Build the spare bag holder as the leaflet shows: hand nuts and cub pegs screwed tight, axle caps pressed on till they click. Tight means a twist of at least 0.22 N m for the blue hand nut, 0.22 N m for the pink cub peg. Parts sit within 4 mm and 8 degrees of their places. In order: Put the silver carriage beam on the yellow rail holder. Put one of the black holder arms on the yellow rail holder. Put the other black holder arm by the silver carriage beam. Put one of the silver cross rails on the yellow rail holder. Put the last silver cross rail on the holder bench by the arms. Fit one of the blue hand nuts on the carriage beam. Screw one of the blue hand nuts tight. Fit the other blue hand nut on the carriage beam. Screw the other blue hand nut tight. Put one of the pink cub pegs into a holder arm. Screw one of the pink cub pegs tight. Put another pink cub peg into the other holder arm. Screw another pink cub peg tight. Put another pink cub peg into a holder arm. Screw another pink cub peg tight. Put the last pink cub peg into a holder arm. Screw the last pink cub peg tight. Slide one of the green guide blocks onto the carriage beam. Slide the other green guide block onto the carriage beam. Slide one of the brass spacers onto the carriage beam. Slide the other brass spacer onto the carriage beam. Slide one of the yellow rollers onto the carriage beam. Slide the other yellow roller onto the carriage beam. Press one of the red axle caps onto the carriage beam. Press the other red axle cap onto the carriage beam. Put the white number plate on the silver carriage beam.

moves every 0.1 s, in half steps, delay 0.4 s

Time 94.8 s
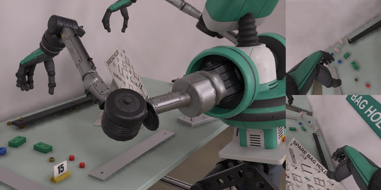C517 R473548650499600500401499489044t515517624i521576625m504576625r488577622l473579610e570536635 L425578527501600501587499451068t515494625i521412625m504412626r488411622l472409609e489571454

hold
hold
hold
hold
hold
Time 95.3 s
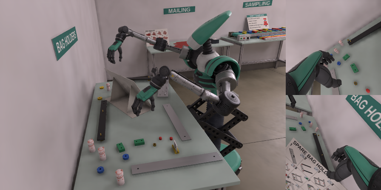C525 R448587588499600499435499424044t515517624i521576625m504576625r488577622l473579610e529575643 L493620466499600501597500525068t515495625i521412625m504412626r488411622l472409609e590612455

hold
L500500500 B501500495
B505500482
B509500464
B512499448
B514498439
B515498437
B513499443
B510499456
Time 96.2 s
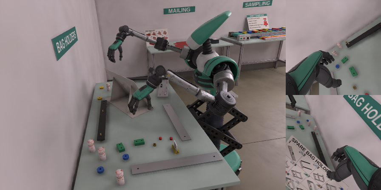C525 R447587599499600500430499429044t515517624i521576625m504576625r488577622l473579610e531575650 L483620474499600502598501518068t515495625i521412625m504412626r488411622l472409609e576612458

B506499475
hold
hold
hold
hold
